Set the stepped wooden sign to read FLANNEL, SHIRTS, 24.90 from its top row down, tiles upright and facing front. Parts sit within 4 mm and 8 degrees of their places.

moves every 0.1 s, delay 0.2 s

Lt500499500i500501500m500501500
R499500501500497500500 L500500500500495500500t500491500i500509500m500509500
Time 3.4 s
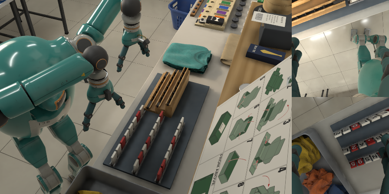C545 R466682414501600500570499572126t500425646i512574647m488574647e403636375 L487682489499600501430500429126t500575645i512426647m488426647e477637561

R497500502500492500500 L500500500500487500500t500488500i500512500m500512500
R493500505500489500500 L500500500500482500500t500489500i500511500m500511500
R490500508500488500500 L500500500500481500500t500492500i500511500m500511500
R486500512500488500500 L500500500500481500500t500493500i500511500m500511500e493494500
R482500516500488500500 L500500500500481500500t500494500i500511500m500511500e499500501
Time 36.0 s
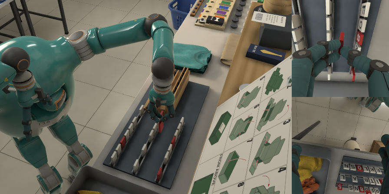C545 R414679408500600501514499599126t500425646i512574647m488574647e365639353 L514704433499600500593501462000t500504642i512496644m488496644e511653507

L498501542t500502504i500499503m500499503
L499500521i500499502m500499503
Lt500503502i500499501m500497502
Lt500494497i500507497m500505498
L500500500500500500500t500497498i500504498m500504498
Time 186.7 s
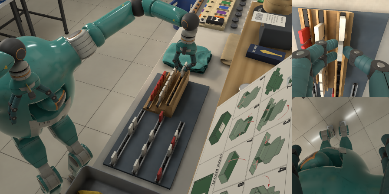C545 R408679419500600500421500439126t500425645i512574647m488574647e368634357 L543709510497600500593503463007t500512645i512488647m488488647e492661561

L499492498t500505500
L497488494
L491488481t500502500
L485491467
L480499457
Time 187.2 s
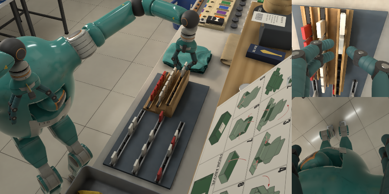C545 R408679419500600500421500439126t500425645i512574647m488574647e368634357 L542705508497600500593503463020t500519645i512482647m488482647e492660561

L477506452
L477509451500500499500
L477509450
L477510451e513485470
L477510451499500500500
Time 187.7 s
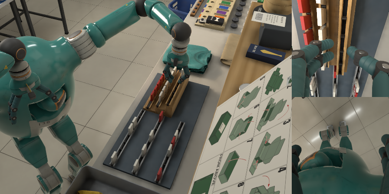C545 R408679419500600500421500439126t500425645i512574647m488574647e368634357 L531706484498600501593502463021t500520645i512481647m488482647e498655551

L477508451
L476510451
L477509451499501499500
L477510451e507489456
L477509451e504488453
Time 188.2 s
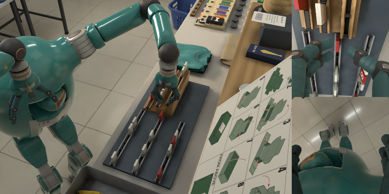C545 R408679419500600500421500439126t500425645i512574647m488574647e368633357 L518712457498600501593502462021t500520645i512481647m488482647e505648533

L477509451
L477509450
L478510451499500499500
L479509454
L481508458
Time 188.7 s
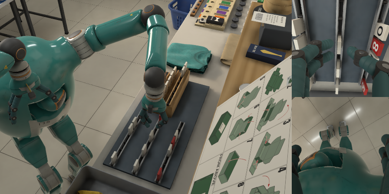C545 R408679419500600500421500439126t500425645i512574647m488574647e368634357 L506717430499600501592501462021t500520645i512481647m488482647e508644506

L485506469e493500468
L491504481500500499500
L496501492
L499500498
hold
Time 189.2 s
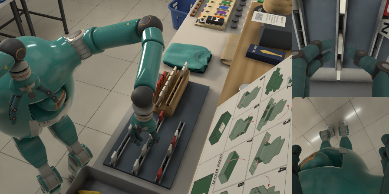C545 R408679419500600500421500439126t500425645i512574647m488574647e368634357 L498720414500600501592500462021t500520645i512481647m488482647e505644486

hold
L500508500t500496500i500505500m500504500
L500516500t500495500i500506500m500505500
L500518500t500495500i500506500m500505500
L500514500t500495500i500506500m500505500
L500508500t500495500i500506500m500505500
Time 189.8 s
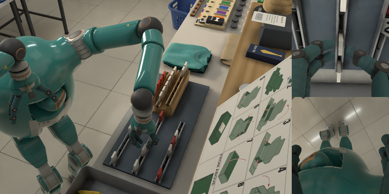C545 R408679419500600500421500439126t500425645i512574647m488574647e368634357 L498724414500600501592500462015t500517645i512484647m488484647e505646485

Lt500495500i500506500m500505500
L500500500t500499500i500503500m500505500
Lt500496498i500504498m500503498
Lt500490495i500508496m500507496
L500499500t500484492i500512494m500511495
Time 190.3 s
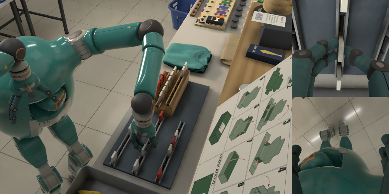C545 R408679419500600500421500439126t500425645i512574647m488574647e368634357 L498727414500600500592500462005t500513646i512490648m488490647e506647485

L500493500t500484492m500511495
L501484500500500501500m500511495
L503473504i500512495
L505466511
L511466525
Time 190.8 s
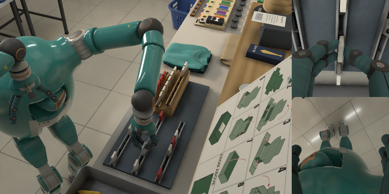C545 R408679419500600500421500439126t500425645i512574647m488574647e368634357 L498723414499600500592501462003t500511645i512491647m488491646e506646485

L517469537e502488540
L521474544500500501500e502492546
L521477546
L522479546
L522479546
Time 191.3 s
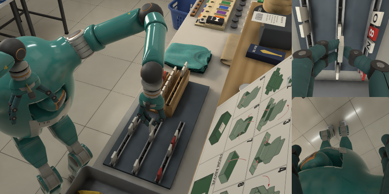C545 R408679419500600500421500439126t500425645i512574647m488574647e368634357 L506706431499600500592501462003t500511645i512491647m488491646e506640503

L522481547501500501500
L523483548
L524487549
L524491549501500500500e491509539
L524496550
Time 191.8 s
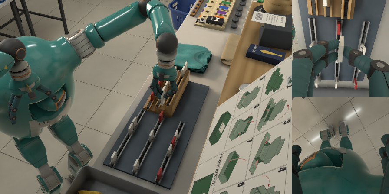C545 R408679419500600500421500439126t500425645i512574647m488574647e367634357 L518696456498600500592502462003t500511645i512491647m488491646e505644527

L523500550
L524502550501500501500
L524502550
L523502548
L521501543
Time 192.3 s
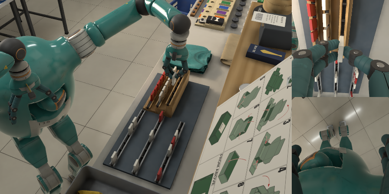C545 R408679419500600500421500439126t500425645i512574647m488574647e367634357 L531695483497600500592503462003t500511645i512491647m488491646e500651547

L515500532501500500500
L510500520
L505500509
hold
hold
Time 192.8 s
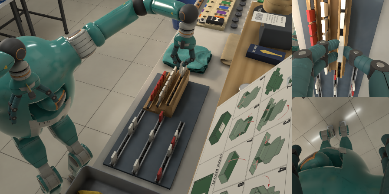C545 R408679419500600500421500439126t500425645i512574647m488574647e367634357 L539695501497600501592503462003t500511645i512491647m488491646e495656556

hold
L499510500501498500500
L499521500500497500500
L500526501
L500524501
L499518500
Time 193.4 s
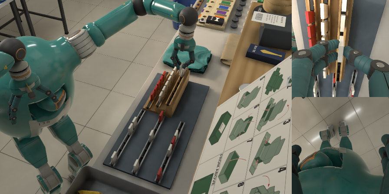C545 R408679419500600500421500439126t500425645i512574647m488574647e368634357 L539699501497600501593503464003t500511645i512491647m488491646e495657557

L499513500
L500510500
L500509500
hold
L500501500
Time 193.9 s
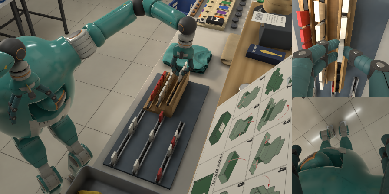C545 R408679419500600500421500439126t500425645i512574647m488574647e368634357 L539709501497600501593503464003t500511645i512491647m488491646e494658558

hold
L500500500
Lt500489495i500510496m500508497
Lt500496499i500503499m500503499
L500499500t500501500i500499500m500499500
Lt500502500i500498500m500498500
Lt500503500i500497500m500497500
L500498500t500504500i500496500m500496500
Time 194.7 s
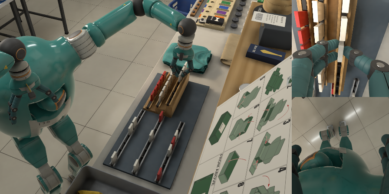C545 R408679419500600500421500439126t500425645i512574647m488574647e368634357 L539710501497600501593503464005t500512645i512490647m488490647e494659558

L500496500t500506500i500492500m500494500
L500492499
L500487497m500496500
L497485485
L494487472
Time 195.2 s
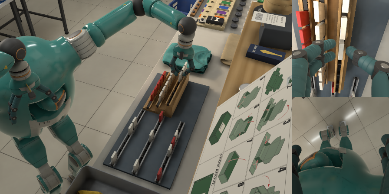C545 R408679419500600500421500439126t500425645i512574647m488574647e368634357 L539708501497600501593503464018t500518645i512483647m488484647e494658558

L492496459500501499500
L491505451e515485469
L490510448
L490510448
L490513448
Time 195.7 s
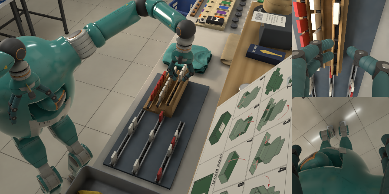C545 R408679419500600500421500439126t500425645i512574647m488574647e368634357 L536705485497600501593503463021t500519645i512481647m488482647e500653548

L490512448499500499500
L490511448e509490457
L490511448499501499500
L490510448
L490511448
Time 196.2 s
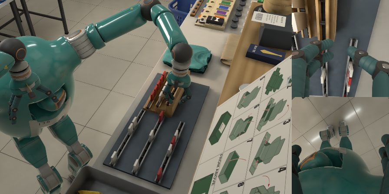C545 R408679419500600500421500439126t500425645i512574647m488574647e368634357 L531711456498600501593502463021t500519645i512481647m488482647e507647526

L490512448499500499500
L490511448
L491511451e496503452
L492510456500501499500
L494507468
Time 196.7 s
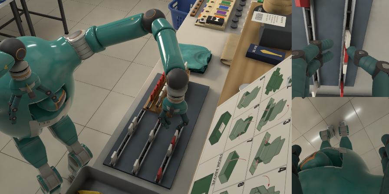C545 R408679419500600500421500439126t500425645i512574647m488574647e368634357 L525717428499600501593501463021t500519645i512481647m488482647e509647500

L496504480
L499501491
hold
L500500500
hold
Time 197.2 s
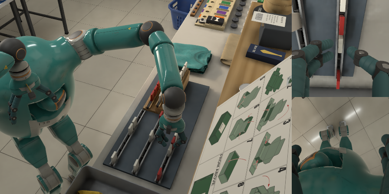C545 R408679419500600500421500439126t500425645i512574647m488574647e368634357 L522720413499600501592501462021t500519645i512481647m488482647e506649485

L500501500t500496500i500505499m500504500
L500508501499500499500i500506499m500505500
L500515501t500495500i500506500m500505500
L500517501t500495500i500505500m500505500
L500514500t500496500i500505500m500505500
L499508500t500495500i500505500m500505500
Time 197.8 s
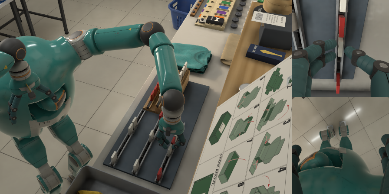C545 R408679419500600500421500439126t500425645i512574647m488574647e368634357 L522724413500600500592500462011t500515645i512487647m488486647e507650485

Lt500498500i500505500m500505500
L500500500t500497499i500502499m500502499
Lt500491496i500506497m500506497
Lt500485493i500510495m500510495
L500499500t500484492i500511494m500512494
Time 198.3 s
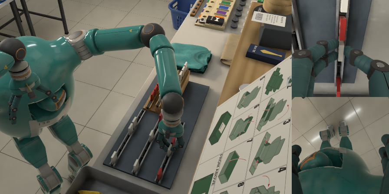C545 R408679419500600500421500439126t500425645i512574647m488574647e367634357 L522727413500600500593499462005t500512646i512490647m488490647e507651485

L500493500i500512495m500512495
L500484500
L500470500500500501500
L501460504
L503457516
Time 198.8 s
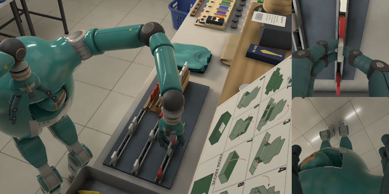C545 R408679419500600500421500439126t500425645i512574647m488574647e368634357 L522723413500600500592500462003t500510645i512491646m488491646e507650485

L505459529e498480528
L506463539501500501500
L507469545
L508476549
L509482552
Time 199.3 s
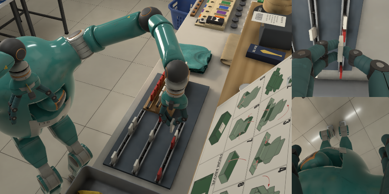C545 R408679419500600500421500439126t500425645i512574647m488574647e368634357 L524701427499600500592501462003t500510645i512491646m488491646e506641497

L509490554501500501500
L510496555
L510500555
L509501555500500501500
L509502555
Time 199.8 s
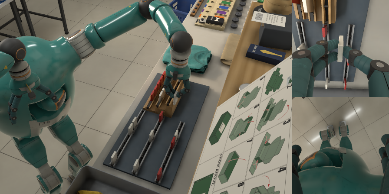C545 R408679419500600500421500439126t500425645i512574647m488574647e367634357 L529694455499600500592501462003t500510645i512491646m488491646e505642523

L510501555501500501500
L509501552
L508501547501500501500
L506501535
L504501522
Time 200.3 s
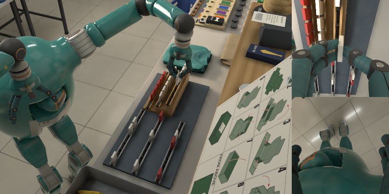C545 R408679419500600500421500439126t500425645i512574647m488574647e367634357 L534695484498600500592502462003t500510645i512491646m488491646e500651546

L502501510
hold
hold
hold
L500510499501500500500
L500520499
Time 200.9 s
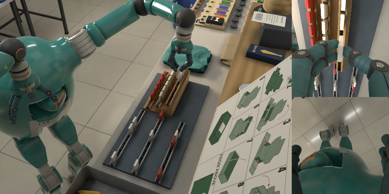C545 R408679419500600500421500439126t500425645i512574647m488574647e368634357 L536695493497600501592503462003t500510645i512491646m488491646e497655553

L500524500501500500500
L500523500
L500519500
L500513500
L500510500
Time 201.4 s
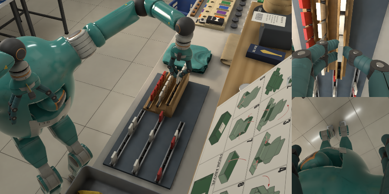C545 R408679419500600500421500439126t500425645i512574647m488574647e368634357 L536704492497600502592504462003t500510645i512491646m488491646e497656553

L500509500
hold
L500502500
hold
hold
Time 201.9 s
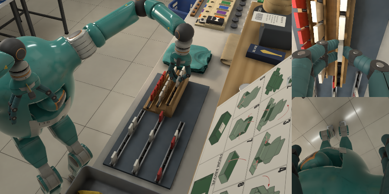C545 R408679419500600500421500439126t500425645i512574647m488574647e368634357 L536710492497600502592504462003t500510645i512491646m488491646e497657554

L500500500t500489495i500510496m500509496
L500499500t500496499i500503499m500503499
Lt500501500i500499500m500499500
Lt500502500i500498500m500498500
L500498500t500503500i500497500m500497500
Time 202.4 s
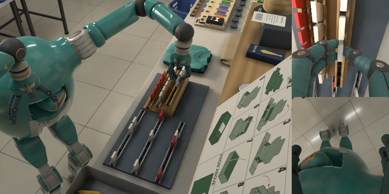C545 R408679419500600500421500439126t500425645i512574647m488574647e368634357 L536710492497600502592503462004t500511645i512490647m488490647e497657554

L500497500t500504500i500496500m500496500
L499492499t500506500i500493500m500494500
L498487497
L493482490m500496500
L486482481499500499500
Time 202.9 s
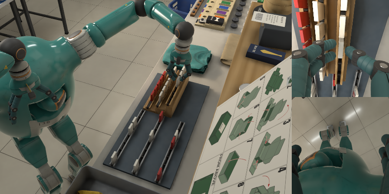C545 R408679419500600500421500439126t500425645i512574647m488574647e368634357 L535707492497600502592503462016t500517645i512484647m488484647e497656554

L478488471t500501500
L472496463e507486481
L469504458
L468507458
L468512459
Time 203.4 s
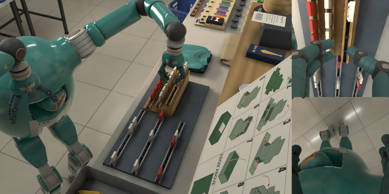C545 R408679419500600500421500439126t500425645i512574647m488574647e368634357 L525701478498600502592502462021t500519645i512481647m488481647e499653548

L468511458499500500500
L469511458e507485465
L469510458e505484462
L469510458499500500500e504486459
L468511458e503489457
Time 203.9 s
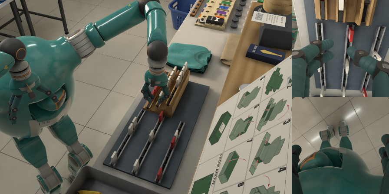C545 R408679419500600500421500439126t500425645i512574647m488574647e368633357 L508707456499600502592502462021t500520645i512481647m488481647e504645531

L468511458499500500500e501491454
L469511458e498492453
L469510458499500499500
L469510458
L469511458
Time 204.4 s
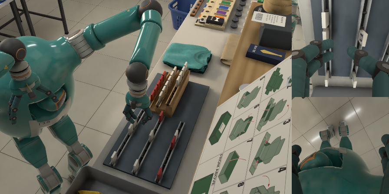C545 R408679419500600500421500439126t500425645i512574647m488574647e368634357 L491713433499600501592501462021t500520645i512481647m488481647e505639507

L470511459499500500500
L471510461e485500456
L474509465
L480506474
L488504484499500500500
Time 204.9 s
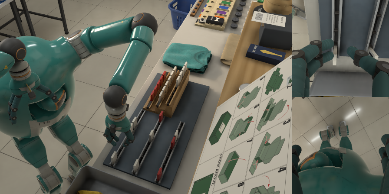C545 R408679419500600500421500439126t500425645i512574647m488574647e368634357 L475719411500600501593501462021t500520645i512481647m488481647e500638480

L495502493
hold
hold
hold
L500508501t500495500i500505500m500505500
L500516501
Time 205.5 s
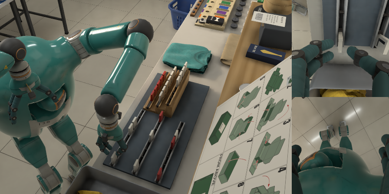C545 R408679419500600500421500439126t500425645i512574647m488574647e368634357 L470721405500600500593500462021t500520645i512481647m488481647e496639471

L500518501t500495500i500505500m500505500
L500514501500500499500t500495500i500506500m500506500
L500508500t500495500i500506500m500506500
Lt500495500i500506500m500506500
Lt500499500i500501500m500501500
